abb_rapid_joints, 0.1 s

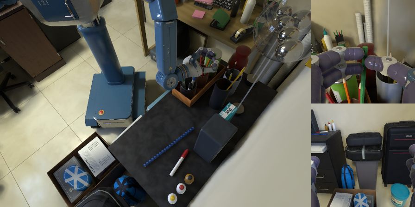R joints 85 55 41 80 -102 -46, 548 -524 178, 63 77 -6, 77 -64 -1, 126, tips 0 -75 146, 12 74 147, -12 74 147. L joints 119 43 90 -105 -102 -124, 367 667 244, -50 87 -4, 86 48 -17, 1, tips 0 11 130, 12 -7 131, -12 -7 131. Torso joints 749. Camera 921 461 831, -50 -6 -87, 0 100 -7
T_ROB_R: MoveAbsJ [85.2,55.5,40.8,79.7,-102.2,-46.0], vmax, fine, tool0;
T_ROB_R: g_MoveTo 126.1;
T_ROB_R: Set_thumb [0.0,-74.9,145.6];
T_ROB_R: Set_index [11.5,73.6,146.7];
T_ROB_R: Set_middle [-11.5,73.6,146.7];
T_ROB_L: MoveAbsJ [119.2,43.0,90.5,-105.3,-101.7,-124.3], vmax, fine, tool0;
T_ROB_L: g_MoveTo 0.6;
T_ROB_L: Set_thumb [0.0,10.8,129.7];
T_ROB_L: Set_index [11.5,-7.0,130.6];
T_ROB_L: Set_middle [-11.5,-6.8,130.6];
Set_torso [749.0];

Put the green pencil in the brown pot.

T_ROB_R: MoveAbsJ [85.1,55.5,40.8,79.8,-102.3,-46.0], vmax, fine, tool0;
T_ROB_L: MoveAbsJ [114.0,40.8,88.3,-102.6,-98.3,-122.4], vmax, fine, tool0;
T_ROB_L: g_MoveTo 0.0;
T_ROB_L: Set_thumb [0.0,8.7,128.6];
T_ROB_L: Set_index [11.5,-4.9,129.5];
T_ROB_L: Set_middle [-11.5,-3.3,128.2];
